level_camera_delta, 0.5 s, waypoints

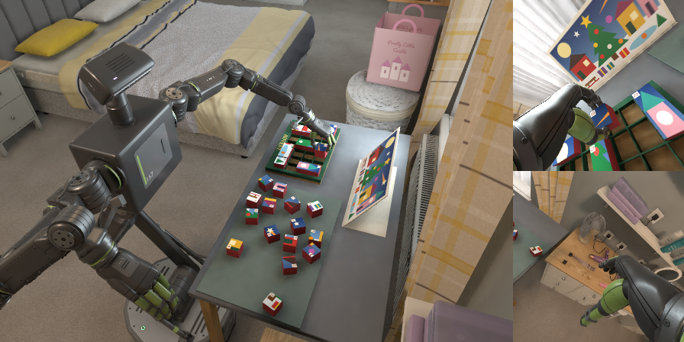R -254 732 417, 0 100 -1, 93 0 -36, 96, tips 15 -12 123, 21 106 124, 4 106 125, -13 107 122, -28 104 102. L 237 1058 1280, 9 100 3, -92 7 38, 41, tips 15 -18 124, 24 -74 126, 6 -74 126, -10 -43 56, -22 -42 51. Base. Camera 1909, -3 68 73, 100 4 0

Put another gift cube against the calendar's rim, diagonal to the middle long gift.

R500500500500500500500t500500500 L496520499501499500485t501485498i499507499m500507498r500500500l501501501 B500500500
